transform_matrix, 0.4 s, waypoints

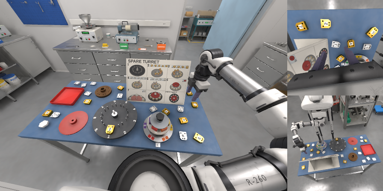R 681 -208 150, 0 1 -100, -96 -27 0, 58. Base. Head 8 46. Camera 249 12 554, 69 10 -72, 14 -99 0
matrix: 0.267 -0.964 -0.004 0.681 -0.964 -0.267 0.011 -0.208 -0.012 0.001 -1.000 0.150; gripper: 0.058
base: 0.000 0.000 0.000
head: 0.143 0.802

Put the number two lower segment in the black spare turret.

matrix: 0.023 -1.000 0.003 0.724 -1.000 -0.023 0.004 -0.286 -0.004 -0.003 -1.000 0.057
